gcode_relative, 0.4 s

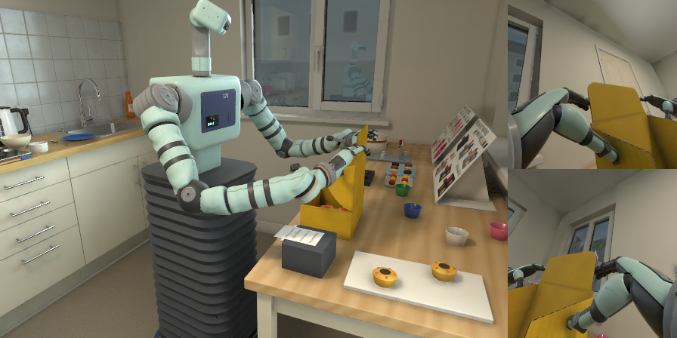R 550 6 239, 9 93 -36, 56 25 79, 79, tips 14 -5 103, 17 87 105, 4 87 106. L 522 204 239, 35 -87 -36, -61 8 -79, 81, tips 13 8 104, 17 -86 105, 3 -87 105. Base. Camera 844 -944 515, -53 80 -29, 84 55 -2

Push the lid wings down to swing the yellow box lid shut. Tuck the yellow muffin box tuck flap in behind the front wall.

T1 G91 G1 X-20.8 Y2.4 Z-4.9 A-4.1 B-7.5 C4.3 S77.2
T2 G91 G1 X-17.8 Y-8.3 Z-5.3 A6.3 B-5.8 C-5.1 S80.3
T2 M100 (thumb) 1.5 0.6 0.8
